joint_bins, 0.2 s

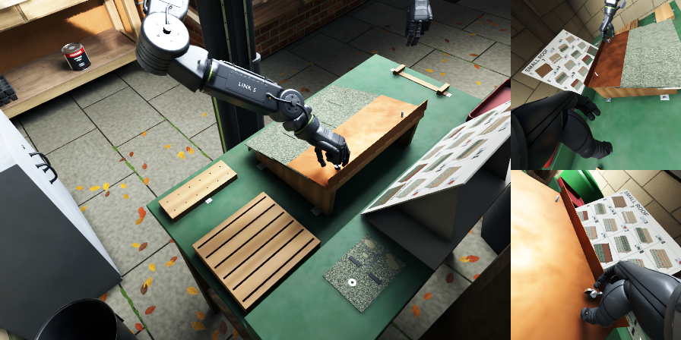R joints 65 47 -104 91 17 -23 56, 558 -180 965, 22 -3 -98, 80 58 16, 23, tips 13 16 104, 13 66 105, 5 36 60, -9 34 53, -18 33 48. L joints 90 85 -123 112 96 -25 -30, 409 336 1037, 0 0 -100, -71 70 0, 45, tips 12 -10 105, 20 -68 105, 5 -68 105, -8 -34 55, -17 -33 50. Torso joints 925. Base. Camera 899 -661 1625, -53 37 -76, 64 76 -8

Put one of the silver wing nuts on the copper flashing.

132 129 123 125 136 135 125 83 128 128 128 128 125 129 128 128 129 128 127 129 128 128 128 128 128 128 128 128 128 128 142 128 128 128 128 128 128 128 128 128 128 128 128 128 128 128 128 128 128 128
